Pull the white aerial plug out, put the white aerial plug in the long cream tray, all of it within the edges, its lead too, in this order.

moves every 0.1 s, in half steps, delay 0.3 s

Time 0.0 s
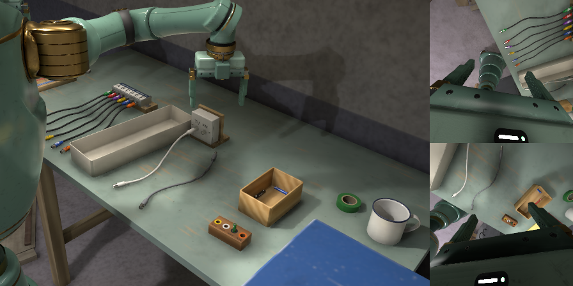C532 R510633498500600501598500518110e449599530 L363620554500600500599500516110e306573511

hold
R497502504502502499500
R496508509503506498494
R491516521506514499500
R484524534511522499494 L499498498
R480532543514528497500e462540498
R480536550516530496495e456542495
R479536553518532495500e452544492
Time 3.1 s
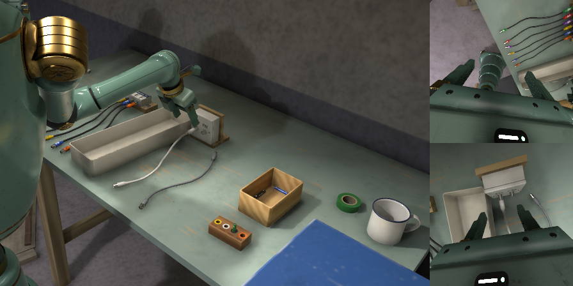C532 R490673548529590532575500434066e411646502 L363620554500600500599500516110e306573511

R505506504
R509516509502500499492
R515526510
R517534514500500500497
R513536511
R508536507
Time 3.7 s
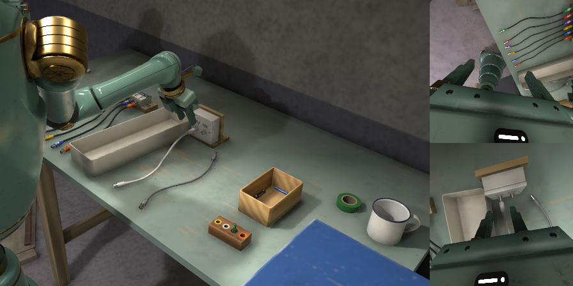C532 R492675549529590533575500434037e413646501 L363620554500600500599500516110e306573511

R504530503
R500522500
R500512500
R500504500503500501497
hold
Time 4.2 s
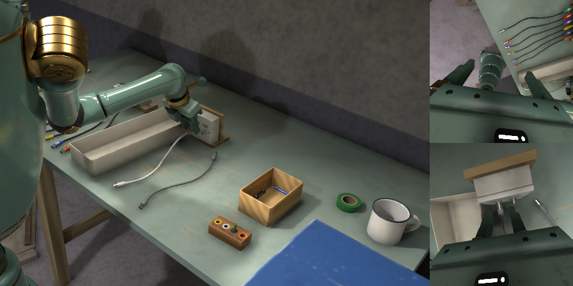C532 R494684552529590532575500434034e415648500 L363620554500600500599500516110e306573511

R499498498500500500469
hold
hold
hold
hold
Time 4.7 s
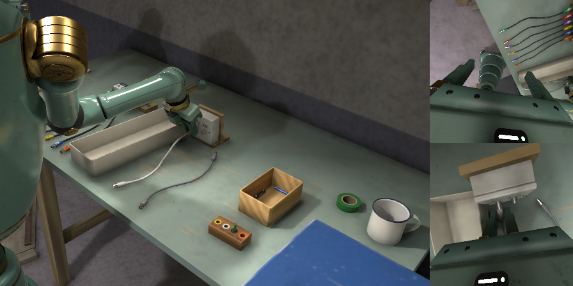C532 R494686552529590533575501434012e415648500 L363620554500600500599500516110e306573511

hold
R496498493
R491498489
R488498482
R483498477
R483498477
R487498484
L503500501
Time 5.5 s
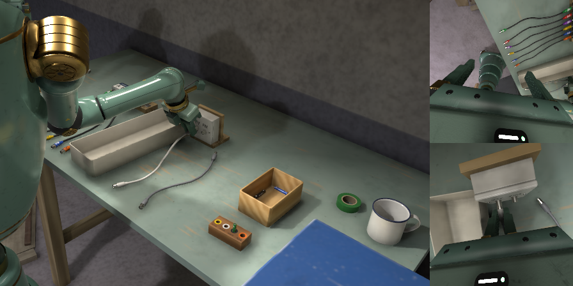C532 R493686551529590534575501434012e413649498 L364620555500600499599500516110e306573511

hold
R499500498
hold
R499496498
R500484500
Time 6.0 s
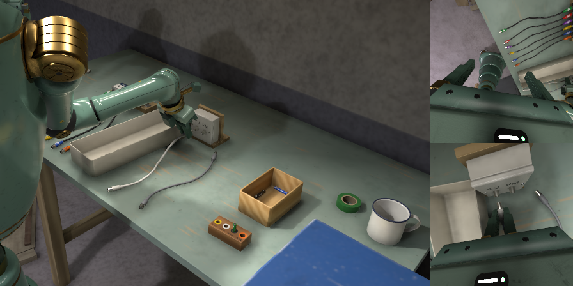C532 R491686548529590533575500434012e411649497 L364620554500600499599500516110e306573511

R498468501
R496442500
R496416500e504482528
R496398500
R495390503
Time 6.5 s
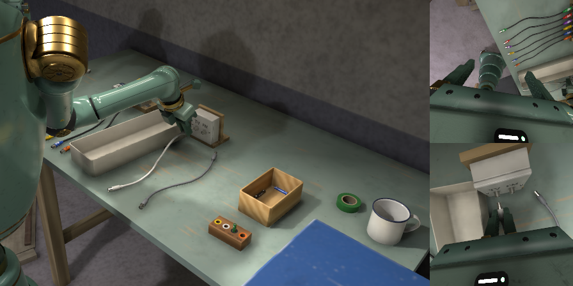C532 R490681548529590533575500434012e410647499 L364620554500600499599500516110e306573511

R495388503
R495388503
R494388501
R492388502
R484392509498502501500
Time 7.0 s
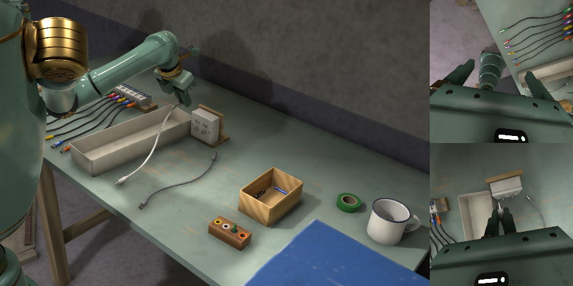C532 R489653548529590533575500434012e411635512 L363620554500600500599500516110e306573511

R473402517498504501500
R452430533497510499500
R437462547499514498500
R431494550500514500500e475532475
R435516548501510502500e486548471
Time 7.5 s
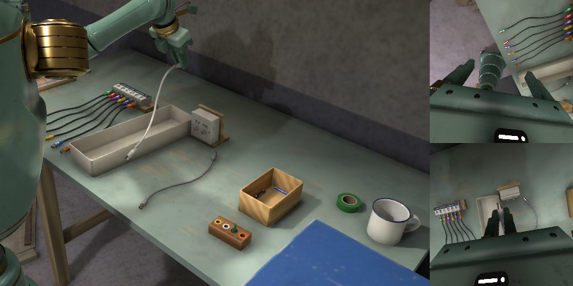C532 R484626551529590532573500432012e406615523 L364620554500600500599500516110e306573511

R452528533501506502500
R472524520
R488514507
hold
hold
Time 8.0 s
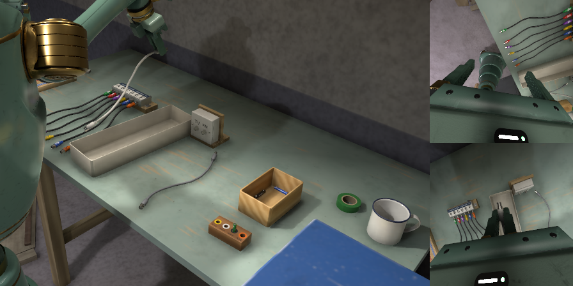C532 R469627562533590528566500425012e402624517 L363620554500600499599500516110e306573511

R500500500
hold
hold
hold
hold
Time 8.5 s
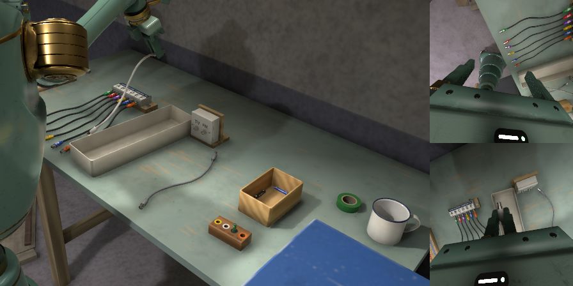C532 R468628563533590529566500425012e402624517 L363620554500600500599500516110e306573511

hold
hold
hold
hold
hold
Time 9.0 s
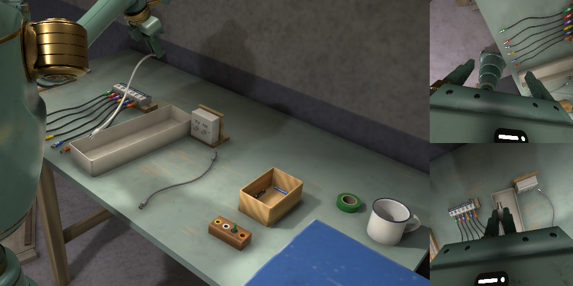C532 R468628563533590529566500425012e402624517 L363620554500600500599500516110e306573511

hold
hold
R503510501
R505526504
R508550507
